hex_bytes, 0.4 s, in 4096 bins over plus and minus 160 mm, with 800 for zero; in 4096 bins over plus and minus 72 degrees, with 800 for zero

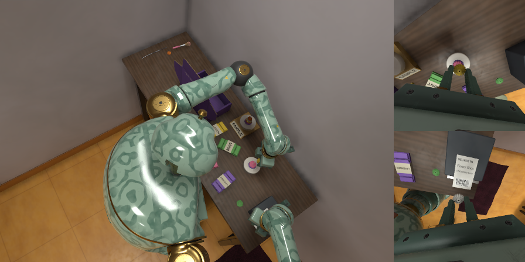R 313 1039 82, 0 100 0, 83 0 -55, 23. L 367 1102 354, 0 100 0, -15 0 -99, 28. Base. Camera 1200, 7 91 40, 100 -8 0

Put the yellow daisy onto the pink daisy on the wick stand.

800800800800800800D7B79B7FF821800800800C69800800800
